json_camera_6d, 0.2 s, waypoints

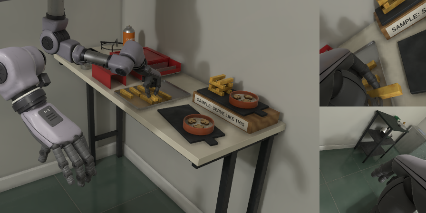R -193 121 720, -5 90 44, 92 22 -34, 96, tips 15 -12 123, 26 105 124, 5 106 125, -16 106 122, -40 102 103. L -34 -53 1459, -5 90 44, -68 29 -67, 3, tips 15 -33 124, 21 -58 125, 5 -44 69, -11 -40 61, -27 -37 56. Base. Camera 652, 5 -90 -44
{"right": {"position": [-0.193, 0.121, 0.720], "rotation": [0.398, -0.382, 0.834, 0.916, 0.219, -0.337], "gripper": 0.096, "thumb": [0.015, -0.012, 0.123], "index": [0.026, 0.105, 0.124], "middle": [0.005, 0.106, 0.125], "ring": [-0.016, 0.106, 0.122], "little": [-0.040, 0.102, 0.103]}, "left": {"position": [-0.034, -0.053, 1.459], "rotation": [0.731, 0.335, -0.595, -0.681, 0.289, -0.673], "gripper": 0.003, "thumb": [0.015, -0.033, 0.124], "index": [0.021, -0.058, 0.125], "middle": [0.005, -0.044, 0.069], "ring": [-0.011, -0.040, 0.061], "little": [-0.027, -0.037, 0.056]}, "base": [0.000, 0.000, 0.000]}

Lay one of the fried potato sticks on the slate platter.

{"right": {"position": [-0.193, 0.120, 0.720], "rotation": [0.398, -0.382, 0.834, 0.916, 0.219, -0.337], "gripper": 0.096, "thumb": [0.015, -0.012, 0.123], "index": [0.026, 0.105, 0.124], "middle": [0.005, 0.106, 0.125], "ring": [-0.016, 0.106, 0.122], "little": [-0.040, 0.102, 0.103]}, "left": {"position": [0.023, -0.046, 1.439], "rotation": [0.752, 0.327, -0.572, -0.656, 0.301, -0.692], "gripper": 0.001, "thumb": [0.016, -0.039, 0.122], "index": [0.021, -0.053, 0.123], "middle": [0.005, -0.044, 0.067], "ring": [-0.011, -0.041, 0.059], "little": [-0.027, -0.038, 0.055]}, "base": [0.000, 0.000, 0.000]}
